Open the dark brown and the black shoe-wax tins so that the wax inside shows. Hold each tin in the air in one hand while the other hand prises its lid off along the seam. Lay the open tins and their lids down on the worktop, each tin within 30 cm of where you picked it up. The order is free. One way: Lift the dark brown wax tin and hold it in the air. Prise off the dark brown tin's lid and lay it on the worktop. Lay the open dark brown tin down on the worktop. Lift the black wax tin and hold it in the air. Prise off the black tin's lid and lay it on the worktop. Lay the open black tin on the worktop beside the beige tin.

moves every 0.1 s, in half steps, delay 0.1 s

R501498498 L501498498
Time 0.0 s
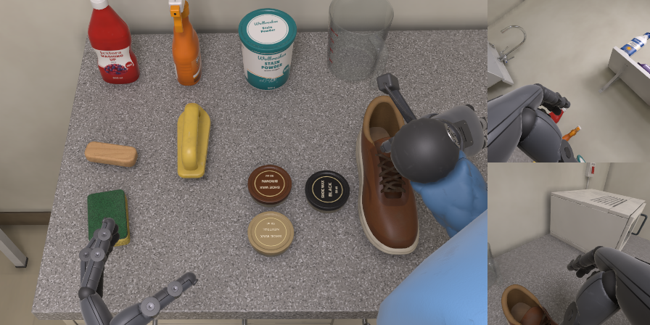C557 R565677374484588545594500534096t517487622i529606624m506607625r482607621e598677301 L469666323554489583584511447096t517513622i529394624m506393625r482393621e469668195

hold
Rr501490501
Rr504458495
Rr505437468
Rr504448448
Rr501476454
Rr500496476
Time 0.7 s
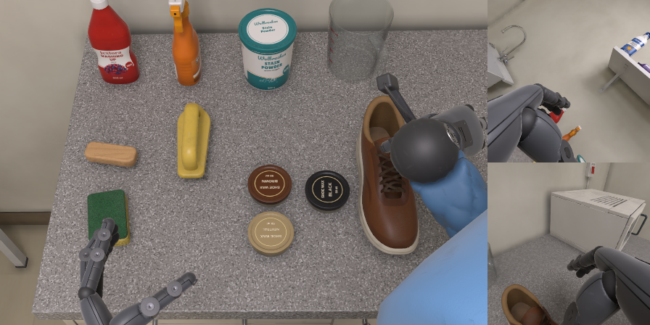C557 R565677374484588545594500534096t517487622i529606624m506607625r487544592e598677301 L469666323554489583584511447096t517513622i529394624m506393625r482393621e469668195

Rr500500492
Lr500501500
R495506494503494502500t500503501i500499500m500498500 L496504505496500495500t500499500r500504500
R479520484510484507500t500511503i500495502m500494501r500500498 L488516516491498488500t500487503i500507502m500504500
R468532476514478511500t500505502i500497501m500497501r500500499 L480526523487498480500t500498501i500502501m500503500
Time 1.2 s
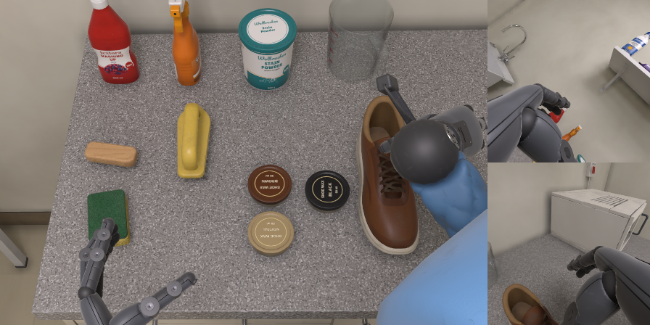C557 R564677374482587545593500536096t517488622i529606624m506607625r487540567e599677300 L469666323554490584584509447096t517512622i529394624m506393625r482395621e469668195

R460540470516472512500t500498500i500501500m500501500 L477534528484498475500t500499500i500502501m500504500r500501500
R456540469516470512500i500502499m500502499r500500501e575478484 L476536529482498474500
R456540472516470512500t500496499e582478521 L478536529483500472500m500501500
R459538474516468512500e576478532 L481534528483500472500
R461536476516468512500e562478521 L484532528484502471500
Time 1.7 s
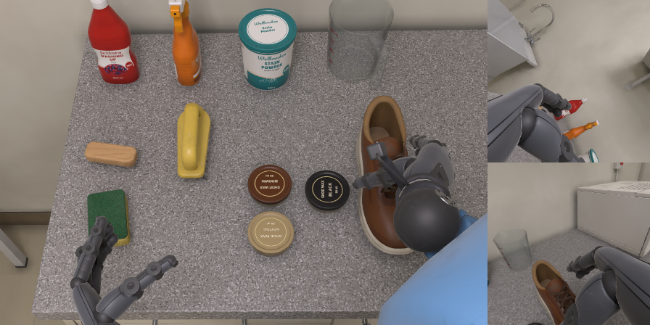C557 R552687367462577551581502558096t517489622i529602625m506605625r487540567e616672294 L462676331551490586584482448095t517509623i529398625m506397625r482397621e471671203

R465532476517468510500 L489530524484502471500
R467528478516468509500 L492526521486502472500
R470526480516468509500 L496526522487502470500
R473522482516468509500 L498522523487504470500
R478518486514468508500 L502520521490504470500
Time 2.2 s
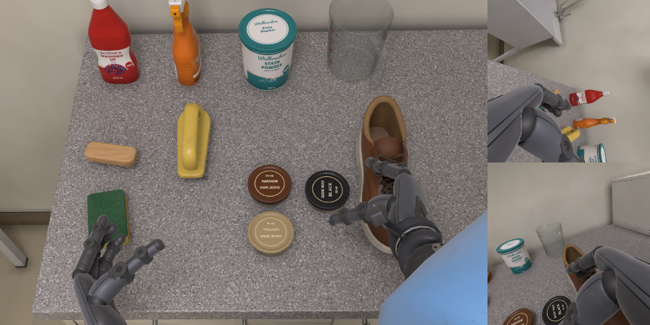C557 R541696361440565547560498580096t517489622i528600625m506605624r487540567e630667300 L459684338549487586573453451094t517509623i529399625m506397625r482397621e471672211

R481514488514468508500 L506518519490506470500
R484508491514466508500 L508516519490506470500
R488504493514466508500 L508512519492506471500
R490500497512466507500 L514510518493508470500
R493496500511466506500 L515508516493508470500
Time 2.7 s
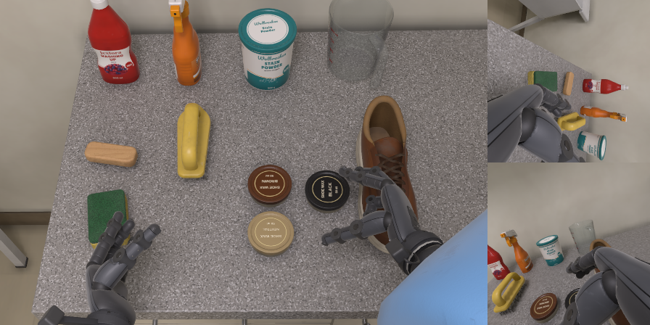C557 R535700358423554533533490594096t517489622i528600625m506605624r487540567e638661309 L460689344549481585553430453094t517509623i529399625m506397625r482397621e468672217

R498492503512466504500 L515504516493508470500
R501488506512466504500 L518502516496510469500
R503486510512466504500 L521498516497510470500
R505482514510466503500 L524494515497510470500
R506478515510464503500 L524490515497512470500
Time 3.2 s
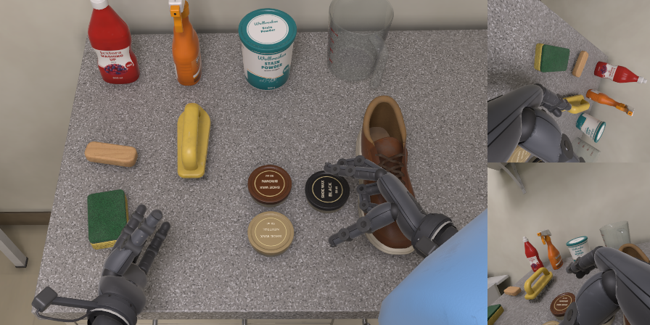C557 R533698359413548512502480598096t517489622i528600625m506605624r487540567e645653324 L465691349549470582526415454094t517509623i529399625m506397625r482397621e467671224

R508476519509464502500 L522488514498512469500
R509476524508464499500 L525486514500512470500
R507476530508466496500 L526484512500512470500
R505478534508466493500 L526478512500514470500
R500480537507466490500 L526476509502514471500
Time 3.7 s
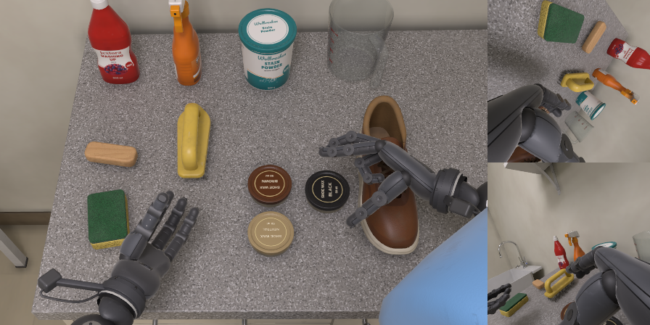C557 R535692365414549486469472591096t517489622i528600625m506605624r487540567e649639343 L471687354548457577495412454094t517509623i529399625m506397625r482397621e469671231

R492492544505470484500 L524474508503514472500
R482504547502474477500 L525474506504514471500
R471516548502482471500 L525470506504516471500
R461530546500488467500 L526468505506516472500
R453540540496492465500 L523464502508516473500
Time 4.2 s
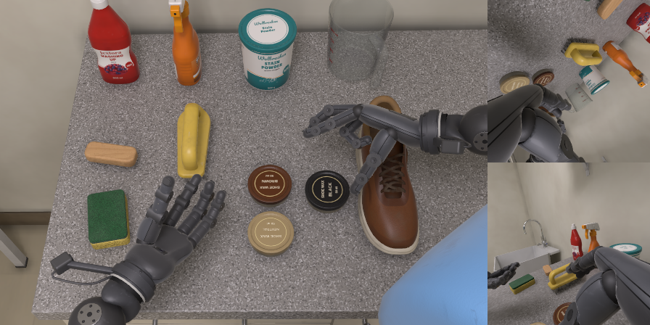C557 R532693377430564467442477578096t517489622i528600625m506605624r487540567e643629359 L478680357544442569464419454094t517509623i529399625m506397625r482397621e472671238

R450548537495496464500 L523464500508516473500
R449556532495502464500 L520462500508516473500
R446560525495502466500 L520464500508516473500
R453558510496502475500 L517468500507514478500
R466548492498500489500 L514474498506510485500
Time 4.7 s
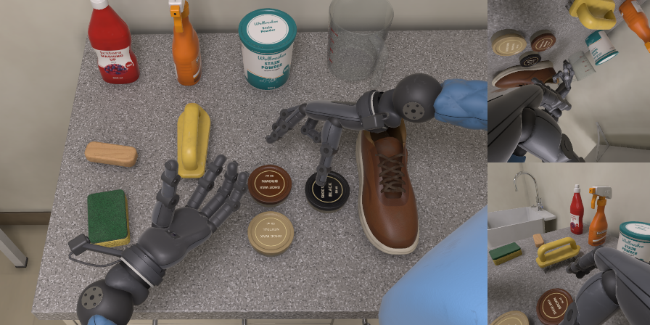C557 R519708386455581461436501577096t517489622i528600625m506605624r487540567e625651356 L484670358536427559438434457094t517509623i529399625m506397625r482397621e475670245

R485530484500500497500 L510482497504506491500
R497510490 L505492496
hold
R500496497
hold
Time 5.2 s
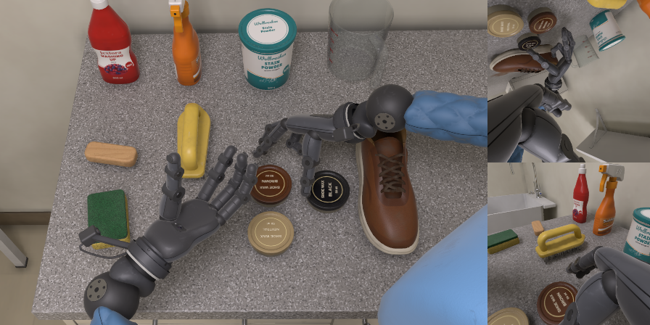C557 R515716385460582460436506577096t517489622i528600625m506605624r487540567e619656355 L486667358533423555431441458094t517509623i529399625m506397625r482397621e477670248

hold
R501496496 L501496496
R502494494 L502494494
hold
hold
hold
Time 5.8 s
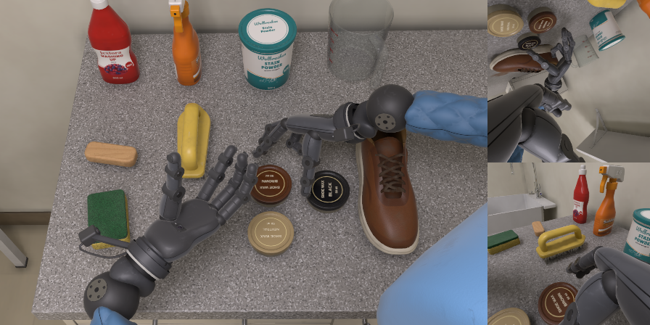C557 R515715385459582461436505577096t517489622i528600625m506605624r487540567e619656355 L486666358533423555431441458094t517509623i529399625m506397625r482397621e477670247

R492520501
R483542502
R478544493
R481534486
R490518487
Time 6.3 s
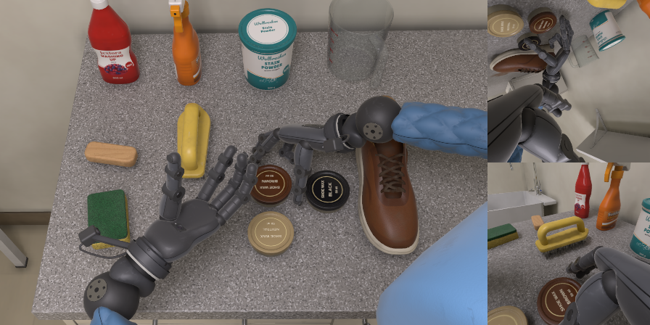C557 R511724385459582460436506577096t517489622i528600625m506605624r487540567e614659354 L486667358533423555431441458094t517509623i529399625m506397625r482397621e477670247

hold
L501498496
hold
R500498497
R500502497
R500506497
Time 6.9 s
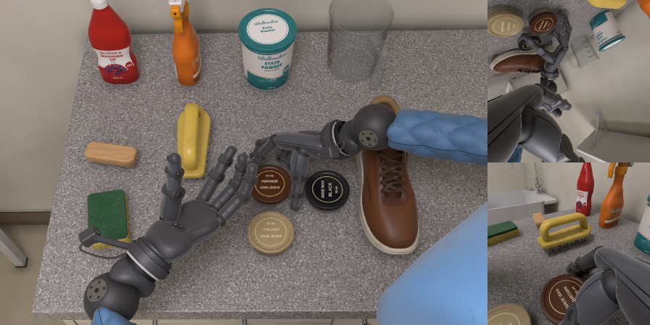C557 R510726384459582460436506577096t517489622i528600625m506605624r487540567e612661353 L486667357533423555431441458094t517509623i529399625m506397625r482397621e477670247

R501510496
R500496497500500500500
R502496497m500502501
hold
hold
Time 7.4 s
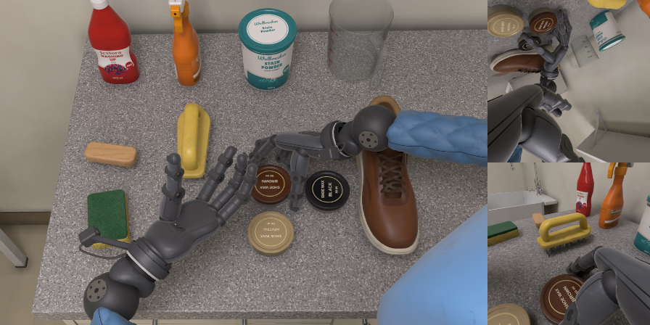C557 R510726384459582461436505577096t517489622i528600625m506605625r487540567e612661352 L486667358533423555431441458094t517509623i529399625m506397625r482397621e477670247

R501498496m500501500
hold
Ri500501499m500500499
R501498496500500497500t500506501i500495499m500494499
Rt500511501i499491499m500488500 L500496497
R500498497500500497500t500511501m500487501
R500498497t500512500i499492499m500487500
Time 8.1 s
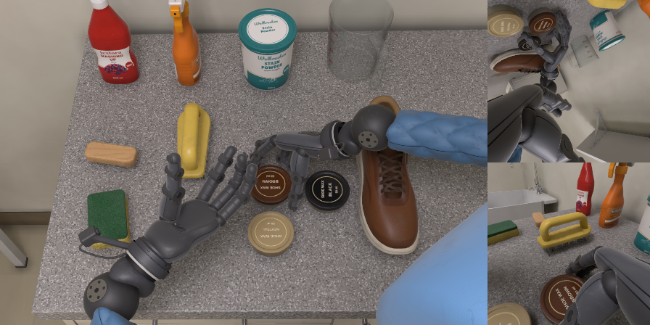C557 R510726384460583461436505577086t517494624i528594625m506600624r487540567e612661352 L486666358533423555431441458094t517509623i529399625m506397625r482397621e477670247

Rt500505500i500496500m500488500
Ri500497500m500496500
Rt501519501i499490501m500496500r500500498
Rt502536498i499483500m500489499r500500497
Rt503543495i498478499m500484498
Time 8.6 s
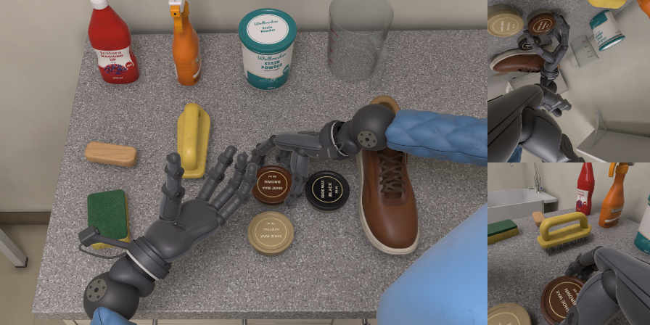C557 R510726384460583461436506577071t516502624i528590625m506589624r487540566e612661352 L486666358533423555431441458094t517509623i529399625m506397625r482397621e476670247

R500496497r500500497
R500474497t504541493i498475498m500482497r500500497
R500442497r500500497
R500414497495502504500r500500497
R502398494488504506500
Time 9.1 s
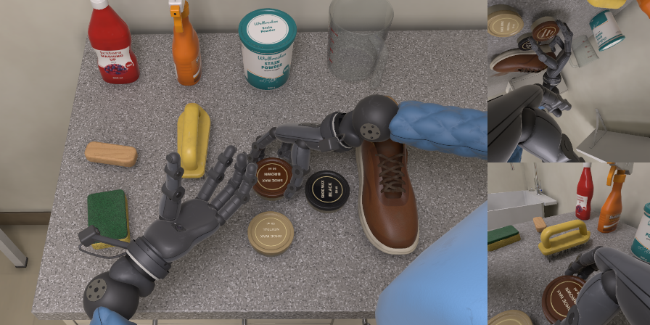C557 R510718384460583460437506577069t515504624i528591625m506589624r487540561e614660353 L486666358533423555431441458094t517509623i529399625m506397625r482397621e476670247

R502392494481506508500r500501497
R500392493477508510500
R499392492474508511500
R497392488473508512500t505540494r500501499
R490394483470508513500
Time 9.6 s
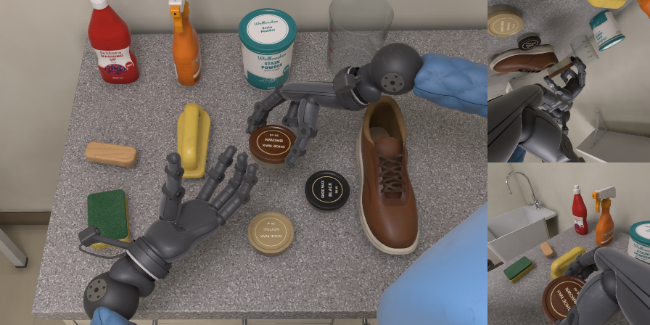C557 R510689382450570448441517579069t515504624i528591625m506589624r487541558e621652358 L486666358533423555431441458094t517509623i529399625m506397625r482397621e476670247

R484398478470510513500
R473404472469510514500t506540494r500501499
R464412465468510513500
R454420458469510514500
R446430455472510514500 L501496498
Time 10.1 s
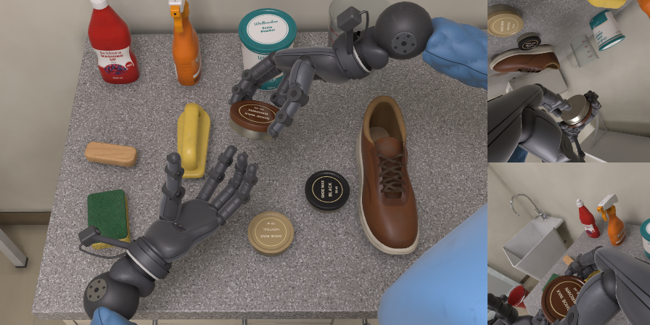C557 R503663375438546437446533577069t517504624i528590625m506589624r486543557e620650361 L486666358533423555431441458094t517509623i529399625m506397625r482397621e476670247

R448456456481508508500 L506486505
R453482462492504504500 L512472514
R471496476 L514466518
L514466518
L509476512
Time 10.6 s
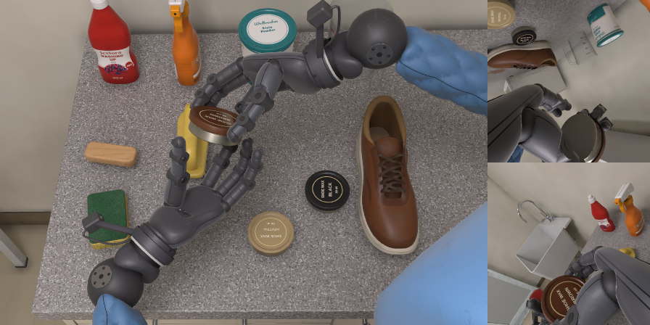C557 R491655367432535435447539576069t517504624i528590625m506589624r486543557e609656360 L488661361533423555431441459094t517509623i529399625m506397625r482397621e477669249

R502498497
hold
hold
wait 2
Rt503544492i498474498m500481497 L504498498501500498500t500496501i500503500m500505500r500504500
Rt504547491i498472498m500479497 L507498500504498495500t500491501i499509500m500510500r501510500e502498507
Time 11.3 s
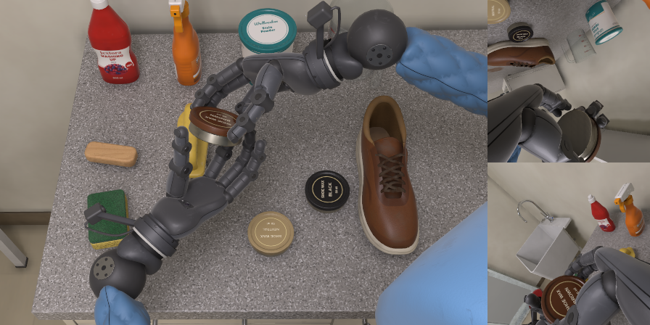C557 R492655367432535435447539576069t517504624i528590625m506589624r486543557e609656360 L489659362533423555431441458094t517509623i529399625m506397625r482397621e477669250

Rt504548490i498472497 L506498502504498495500t500490501i499509499m500512500r501512500e500498507
L504500501502498497500t500492500m500512500r501512500e498498506
Li499506499m500512500r501512500e499498504
Lt500506499i499510500m500512500r501512500
Lt500509499i499512500m500508500r501511500
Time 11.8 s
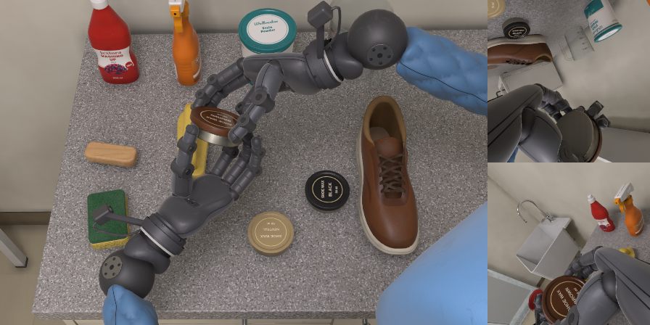C557 R492655367432535435447539576069t516504624i528590625m506589624r486543557e609656360 L490660363530421553430444456069t517497624i527410625m506413625r484413621e477669251

L500496497501500498500t500502500i500499500m500499500r500502500
Lt501478500i500506500m500503499r500498500
Lt502458496i499516498m500508498
Lt503450490i498525496m500514497
L501496496t503454491i498527496m500516497
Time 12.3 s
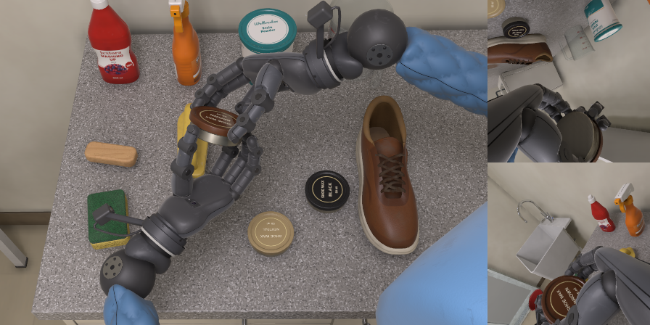C557 R492655367432535435447539576069t516504624i528590625m506589624r486543557e609656360 L490660364529421553429444456064t517495624i527414625m506415625r484419621e478668251

Lt504455490i498529495m500519496r500501500
hold
R500496497 Lt505455490
R502490501
R504484505500500500500t507548490
R508474513
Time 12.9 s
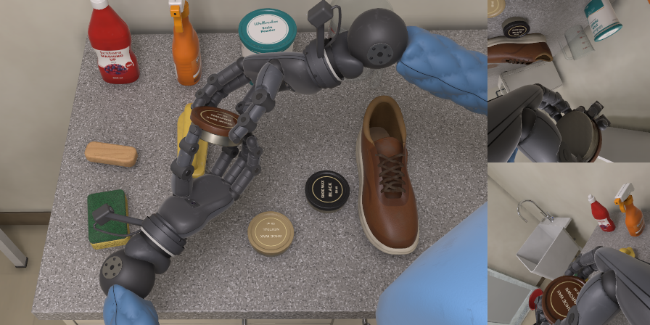C557 R492655367433535435447539575069t515504624i528590625m506589624r486543557e609656360 L490660363529421553429445456063t516493624i527414625m506414625r484420621e478668251

R511466518
R514456525
R514460521i497469497m500483497 Lt507455490
R509474512t506542492i497472498m500491499
Rt505539494i498475499m500493500
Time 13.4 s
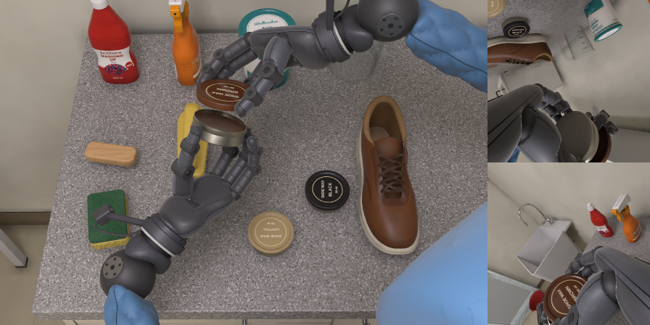C557 R495647372433535435447539575064t517506624i528592624m506581624r486543556e610652364 L490660363529421553429444456062t515493624i527414625m506415625r484420621e478668251

Rt505536495m500495500
Rt505534495i498474499
hold
Rt505541492i497470498m500490498
R499498494t504545490i497468497m500488497 Lt507455489
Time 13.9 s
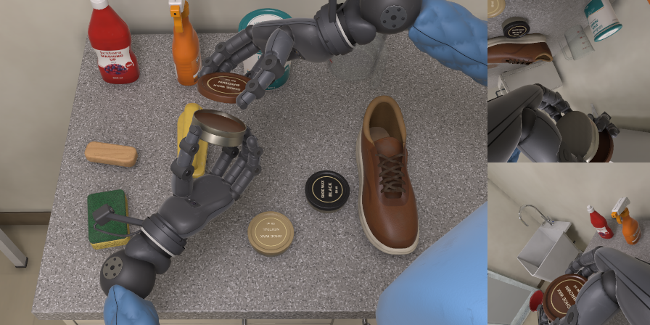C557 R495646373432535435447539575065t518506624i528593624m506583624r486543556e610651364 L490660363529421553429445456062t516493624i527414625m506415625r484420621e478669251

Rm500487497
Ri497467497m500489498
Ri497468497
hold
Rt505542492i497470497m500491499
R506506505504502495500t504534495i498477499m500495500
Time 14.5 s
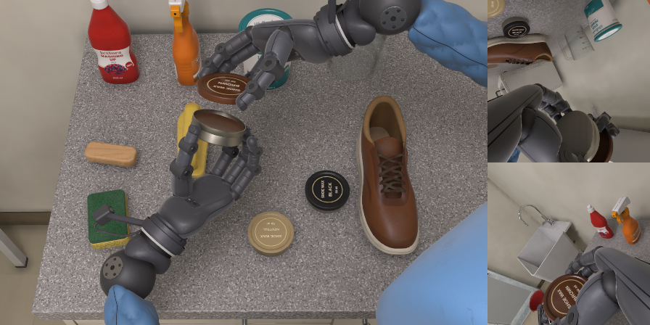C557 R495646372432535435447539575064t517506624i528592624m506582624r486543556e610652364 L490660363529421553429444456062t518494624i527414625m506415625r484420621e478669251

R516518522511504488500t503526498i498481500m500499501
R528532539518508483500t503520499i498484500m500501501
R536540549523510480500t503517499i498486500m500501500
R538546553528510476500t502514500i499487501m500501500
R539552554528510476500t502512500i499488501m500501500
